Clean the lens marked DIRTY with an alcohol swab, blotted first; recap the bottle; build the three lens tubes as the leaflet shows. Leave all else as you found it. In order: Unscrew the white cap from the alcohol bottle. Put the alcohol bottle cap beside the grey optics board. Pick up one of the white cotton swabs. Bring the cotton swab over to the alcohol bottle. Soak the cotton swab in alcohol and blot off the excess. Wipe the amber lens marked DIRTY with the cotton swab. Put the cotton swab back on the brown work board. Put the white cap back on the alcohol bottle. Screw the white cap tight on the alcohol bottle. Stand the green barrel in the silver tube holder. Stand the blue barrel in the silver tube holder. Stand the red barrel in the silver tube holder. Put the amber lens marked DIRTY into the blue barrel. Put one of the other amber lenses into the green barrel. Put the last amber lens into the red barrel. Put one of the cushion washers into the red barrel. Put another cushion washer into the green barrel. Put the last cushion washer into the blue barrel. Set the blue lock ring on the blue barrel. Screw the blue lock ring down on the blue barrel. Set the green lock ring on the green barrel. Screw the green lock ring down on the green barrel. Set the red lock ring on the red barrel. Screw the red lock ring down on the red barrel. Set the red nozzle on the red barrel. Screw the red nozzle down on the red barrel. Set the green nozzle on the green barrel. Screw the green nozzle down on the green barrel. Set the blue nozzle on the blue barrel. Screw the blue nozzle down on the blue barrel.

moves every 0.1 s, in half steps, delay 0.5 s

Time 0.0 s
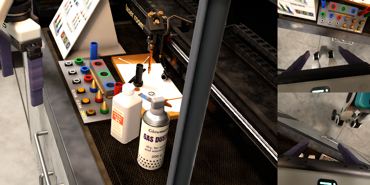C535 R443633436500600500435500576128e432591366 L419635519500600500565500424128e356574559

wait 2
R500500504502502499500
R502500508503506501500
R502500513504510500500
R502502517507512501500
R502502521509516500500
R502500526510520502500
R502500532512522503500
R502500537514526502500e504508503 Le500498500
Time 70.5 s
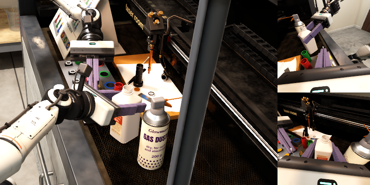C535 R508658465566537565570500429060e440618352 L479666479511545411401500487001e413614580

L521502503
L507502501
L490502498
L479502497
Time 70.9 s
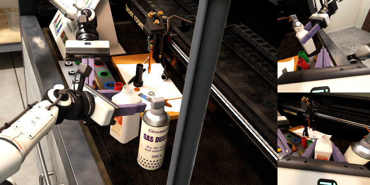C535 R508658465566537565570500429060e440618352 L476666479511545411401500487001e411614582

L479502497
L495502498
L512502501
L523502502
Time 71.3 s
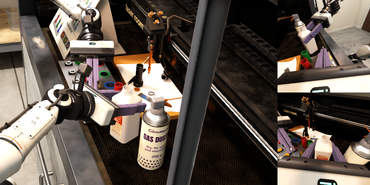C535 R508658465566537565570500429060e440618352 L479666479512545411401500487001e413614580

L523502502
L505502502
L488502499
L478502495
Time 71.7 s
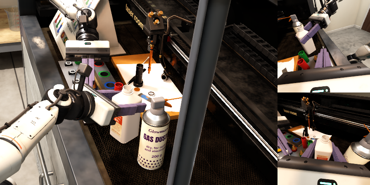C535 R508658465566537565570500429060e440618352 L476666479511545411401500487001e411614582

L478502495
L495502498
L512502503
L524502504
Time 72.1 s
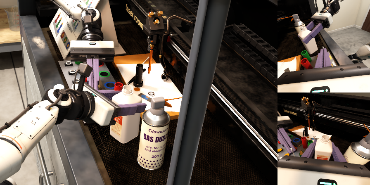C535 R508658465566537565570500429060e440618352 L479666479511545411401500487001e413614580

L523502502
L507502501
L488502499
L476502496
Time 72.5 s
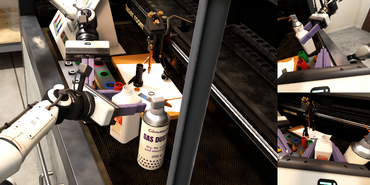C535 R508658465566537565570500429060e440618352 L476666478511545411401500487001e411614581

L476502496
L495502498
L514502502
L526502503
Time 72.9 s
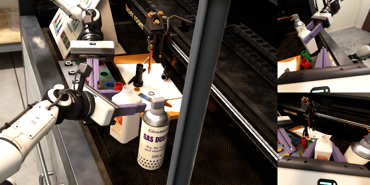C535 R508658465566537565570500429060e440618352 L479666479512545411401500487001e413614580

L526502503
L507502501
L488502499
L476502496
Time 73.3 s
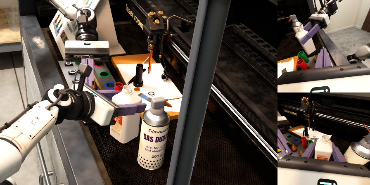C535 R508658465566537565570500429060e440618352 L476666478511545411401500487001e411614582

L476502496
L495502498
L513502500
L526502503
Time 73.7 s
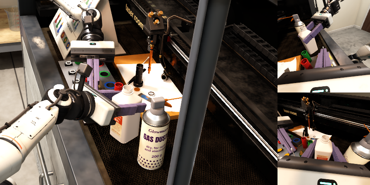C535 R508658465566537565570500429060e440618352 L479666479511545411401500487001e413615580

L526502503
L507502501
L488502497
L476502496
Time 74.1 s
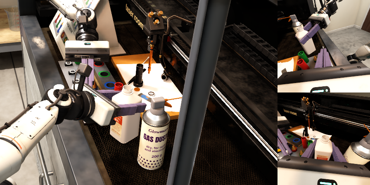C535 R508658465566537565570500429060e440618352 L476666478511545411401500487001e411614582

L476502496
L495502498
L514502502
L526502503e522498489
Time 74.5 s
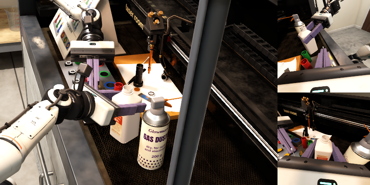C535 R508658465566537565570500429060e440618352 L479666478511545411401500487001e413615580

L526502503e522498489
L507502501e507500496
L487502500e493500504
L474502497e487496506
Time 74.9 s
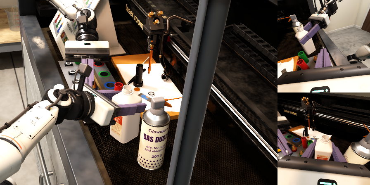C535 R508658465566537565570500429060e440618352 L476666478512545411401500487001e411614581

L476502496
L495502498
L513502500
L528502502
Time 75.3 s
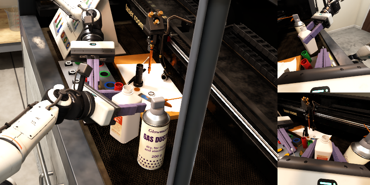C535 R508658465566537565570500429060e440618352 L479666478511545411401500487001e413614580

L526502503
L507502501
L488502499
L485502496
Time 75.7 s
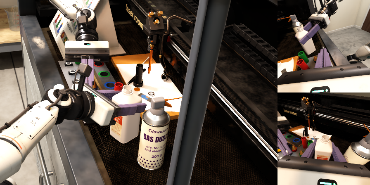C535 R508658465566537565570500429060e440618352 L476666478511545411401500487001e411614581

L493502499
hold
hold
L512502501
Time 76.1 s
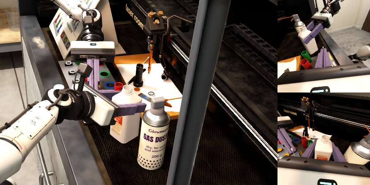C535 R508658465566537565570500429060e440618352 L479666478511545411401500487001e414614580

L519502502
L507502501
L486502498
L471502496
